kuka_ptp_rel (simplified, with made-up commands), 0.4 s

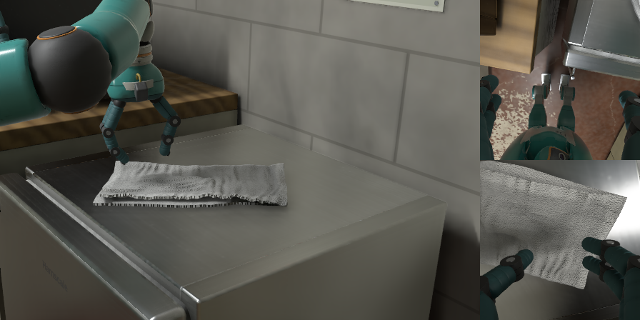R joints 121 74 -75 91 -82 97 73, 572 -269 917, 5 -5 -100, -88 48 -6, 53, tips 0 -38 145, 12 31 146, -12 33 146. L joints 151 42 -79 86 -58 99 -10, 438 -27 1057, 0 0 -100, 0 -100 0, 126, tips 0 75 145, 12 -74 147, -12 -74 147. Torso joints 339. Camera -43 -1039 1256, 70 63 -34, 68 -74 3

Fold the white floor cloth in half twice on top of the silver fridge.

R: PTP_REL {A1 0.24, A2 -0.11, A3 0.13, A4 5.83, A5 0.43, A6 -0.52, A7 19.44}
R: GRIP(52.7)
R: SET_thumb({thumb_x 0.0, thumb_y -1.1, thumb_z 0.2})
R: SET_index({index_x 0.0, index_y 3.3, index_z 0.4})
R: SET_middle({middle_x 0.0, middle_y 2.5, middle_z 0.5})
